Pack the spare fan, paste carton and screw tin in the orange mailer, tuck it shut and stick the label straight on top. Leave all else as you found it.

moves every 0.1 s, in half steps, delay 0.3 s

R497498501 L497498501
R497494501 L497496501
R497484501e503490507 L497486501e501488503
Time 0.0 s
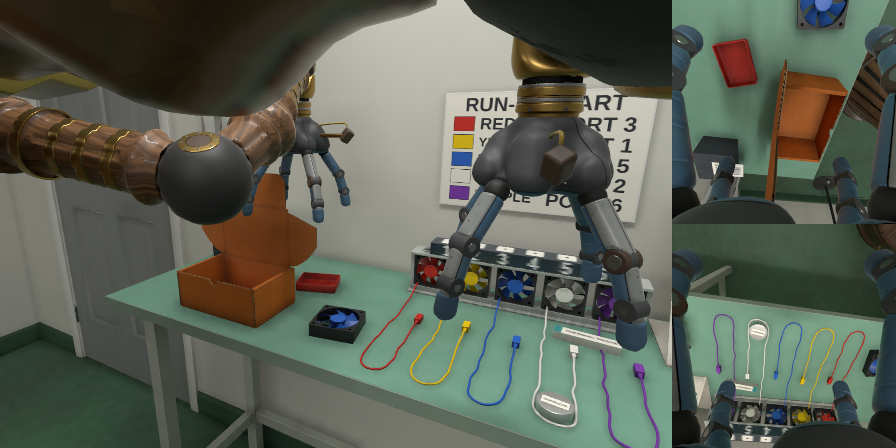C515 R552544358500600501458499591195t500390679i609500679m500609679r391500679e510485263 L480544467500600500541500409195t500610679i610500679m500390679r390500679e460517375

R496472502e503476507 L496474502e501474503
R496460502e503466507 L496462502e501462503
R496452502e503460507 L497452501e502458504
R497448501e503460507 L497448501e502456504
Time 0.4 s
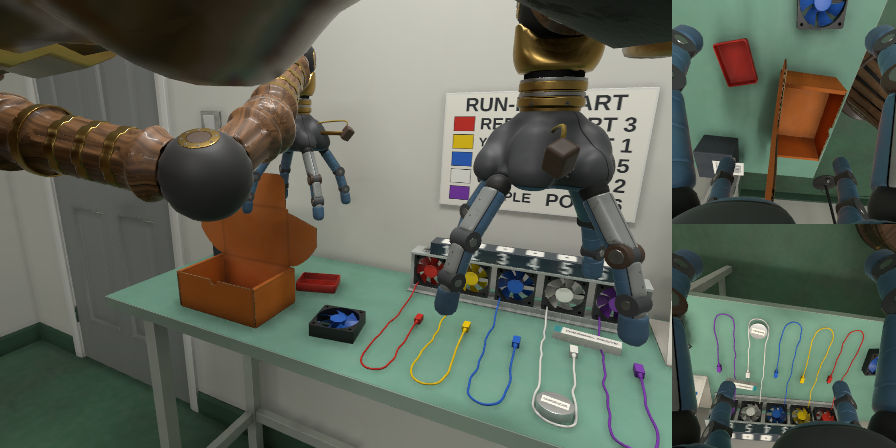C515 R552542358500600501458499591195t500390679i609500679m500609679r391500679e510484263 L480542467500600500541500409195t500610679i610500679m500390679r390500679e460516375

R497452501e501462506 L497452501e502458504
R497462501e501468506 L497462501e501464503
R497466501e504472505 L496468502e501468503
R497458501e504466505 L496462502e501462503
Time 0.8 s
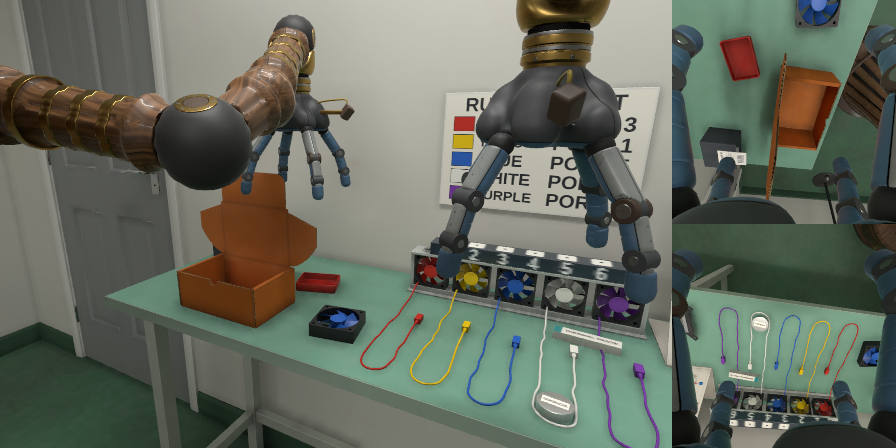C515 R552532358500600501458499591195t500390679i609500679m500609679r391500679e510474263 L480532467500600500541500409195t500610679i610500679m500390679r390500679e460506375

R496454502e503460507 L496456502e501458503
R494456501e501460506 L497456501e501460503
R494462501e501466506 L497462501e501464503
R497464501e503470507 L497466501e501468503
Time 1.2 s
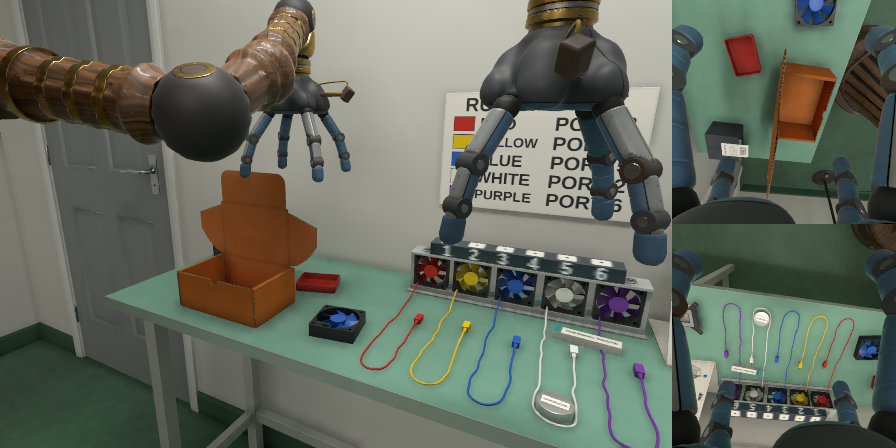C515 R552523358500600501458499591195t500390679i609500679m500609679r391500679e510466263 L480523467500600500541500409195t500610679i610500679m500390679r390500679e460498375

R499464502e503470507 L497466501e501466503
R497464501e503468507 L496464502e501466503
R497462501e504468505 L496462502e501466503
R496458502e504464505 L496460502e501462503
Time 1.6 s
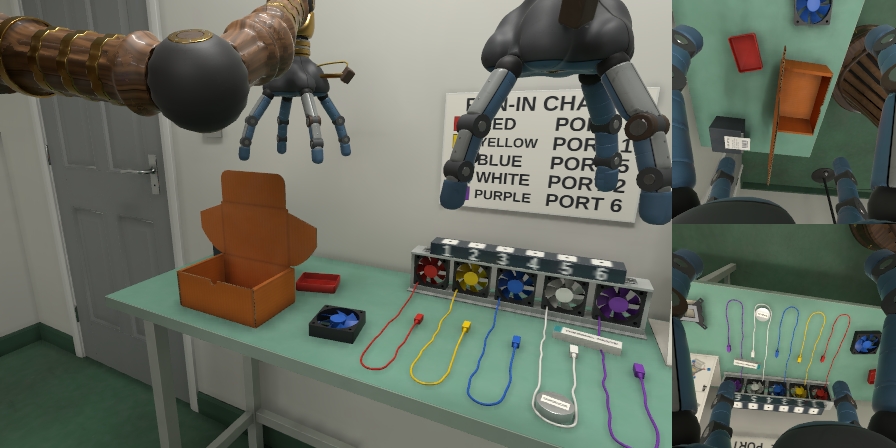C515 R552515358500600501458499591195t500390679i609500679m500609679r391500679e510458263 L480515467500600500541500409195t500610679i610500679m500390679r390500679e460489375

R496460502e504462505 L497462501e499460502
R496470499e502470504 L496472499e500468500
R497484501e502486504 L497484501e499482502
L497494501
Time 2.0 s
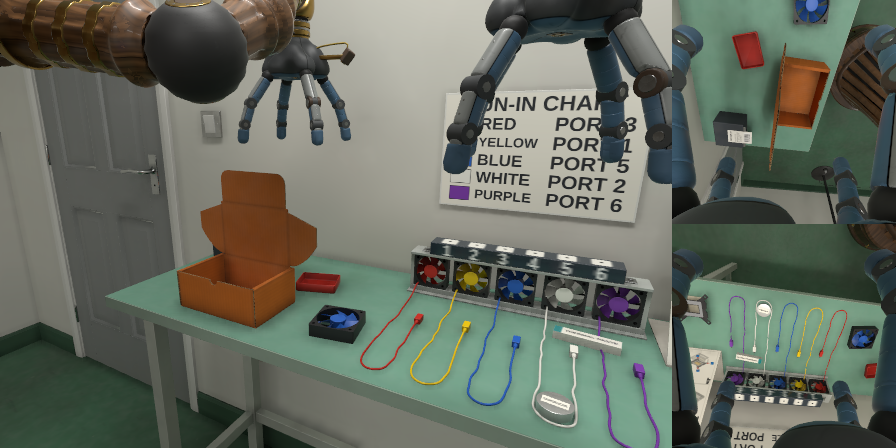C515 R552507358500600501458499591195t500390679i609500679m500609679r391500679e510449263 L480507467500600500541500409195t500610679i610500679m500390679r390500679e460481375

hold
L496500502
hold
hold
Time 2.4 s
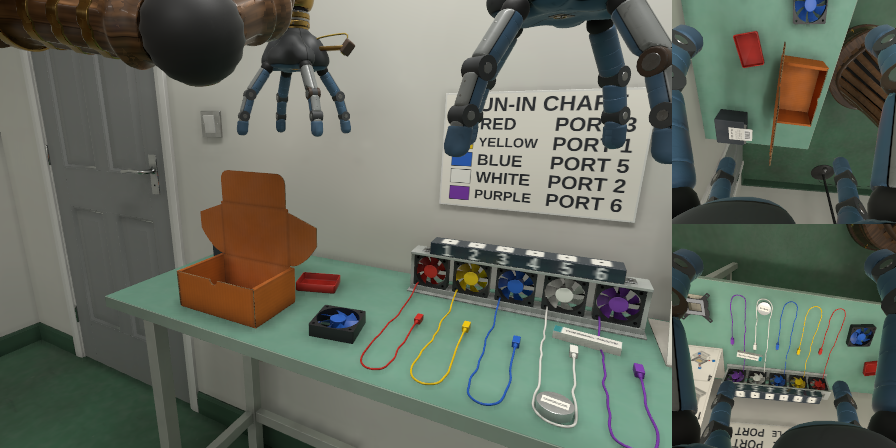C515 R552504358500600501458499591195t500390679i609500679m500609679r391500679e510445263 L480504467500600500541500409195t500610679i610500679m500390679r390500679e460476375

B500499503
B501494512
B502488525
B504482537
B505477548
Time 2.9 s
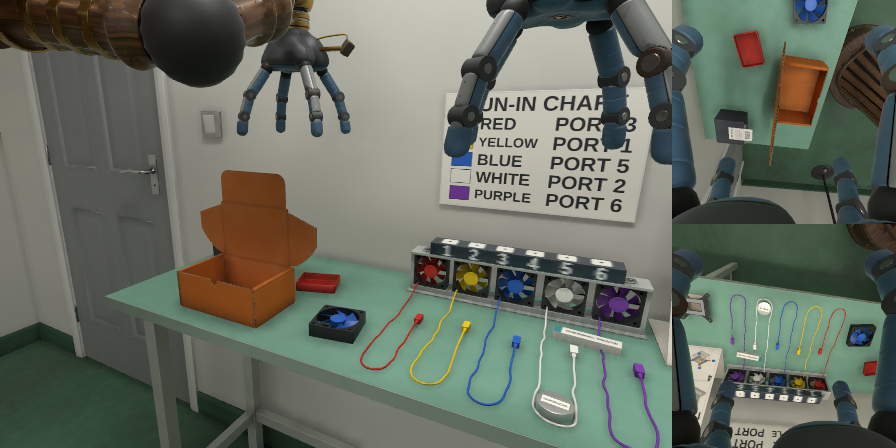C515 R552504359500600501458499591195t500390679i609500679m500609679r391500679e510445263 L480504468500600500542500409195t500610679i610500679m500390679r390500679e460477375

B506473557
B507470565
B508467571
B508466575
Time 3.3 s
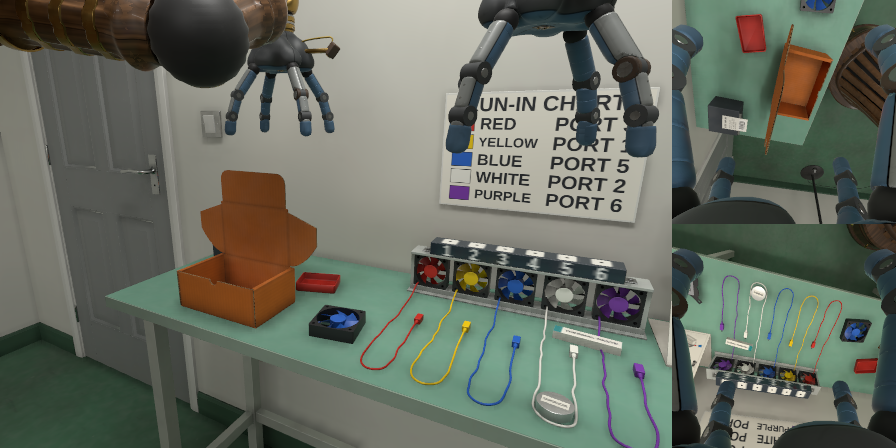C515 R554504373500600501449499586195t500390679i609500679m500609679r391500679e523445274 L471504474500600500551500414195t500610679i610500679m500390679r390500679e461477380

B509465575
B509466573
B508468570
B506471564
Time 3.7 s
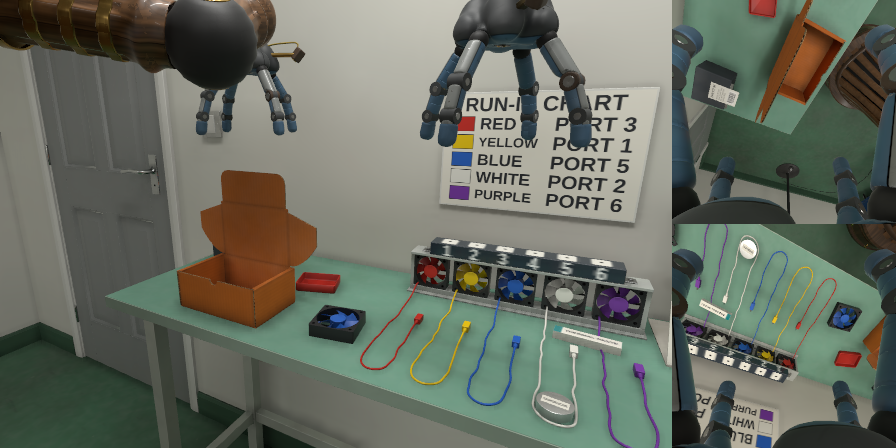C515 R554504402499600501432499573195t500390679i609500679m500609679r391500679e544445299 L451504483500600500568500427195t500610679i610500679m500390679r390500679e461477389

B505474555
B505479545
B504485534
B502490522
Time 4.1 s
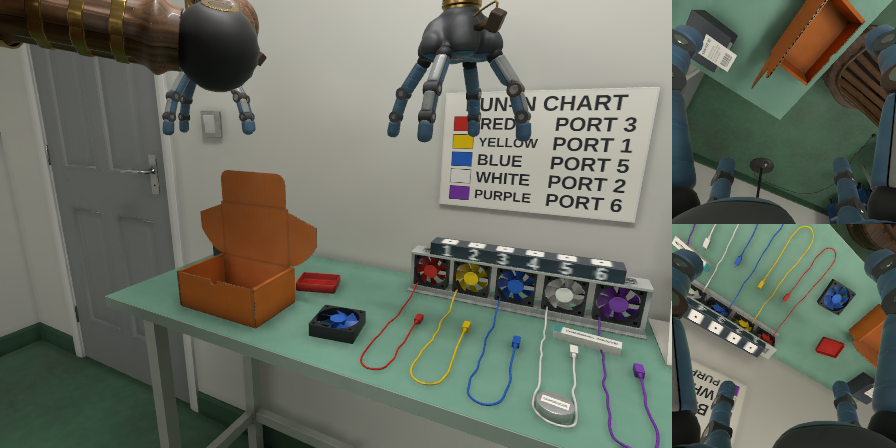C515 R547504431499600500418499557195t500390679i609500679m500609679r391500679e559445328 L430504488500600500582500443195t500610679i610500679m500390679r390500679e459477398

hold
hold
hold
hold
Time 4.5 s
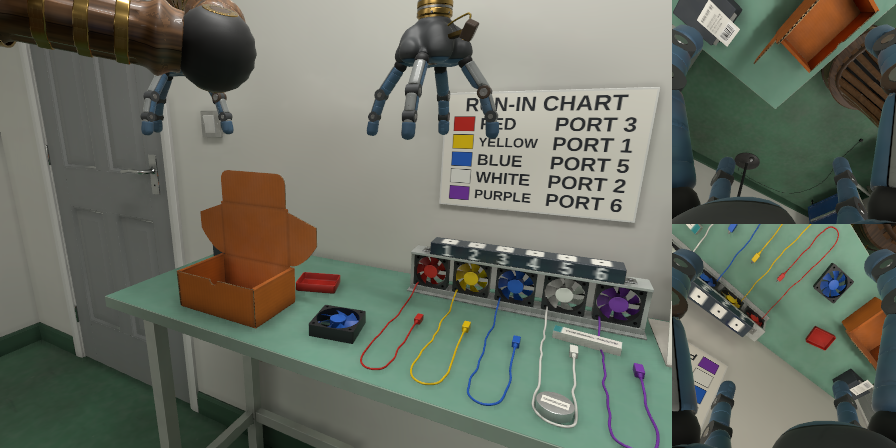C515 R542504444499600500412499548195t500390679i609500679m500609679r391500679e565445343 L419504488500600500588500452195t500610679i610500679m500390679r390500679e457477402

hold
hold
R475536496500514500500t500505500i495500500m500495500r505500500 L479526512516504497500t500495500i495500500m500505500r505500500e506500481
R451574493500530500500t500511500i489500500m500489500r511500500 L459554522530510496500e501536472
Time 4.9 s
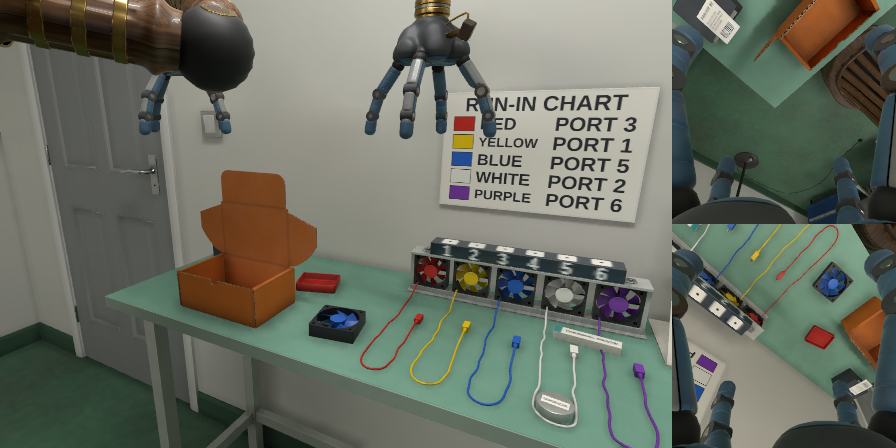C515 R541504445499600501412499547195t500390679i609500679m500609679r391500679e565445343 L418504488500600500588500452195t500610679i610500679m500390679r390500679e457477402

R440588493499534498500t500511500i489500500m500489500r511500500 L452564525535510497500t500496500i495500500m500505500r505500500
R443586494499534498500t500509500i489500500m500489500r511500500 L450564528537510496500t500497500i496500500m500504500r504500500
R443586494500534500500t500506500i489500500m500489500r511500500e497548516 L451564529538510493500t500497500i496500500m500504500r505500500
R445586494502534499500t500505500i489500500m500489500r511500500 L450564528539510495500t500497500i496500500m500504500r504500500
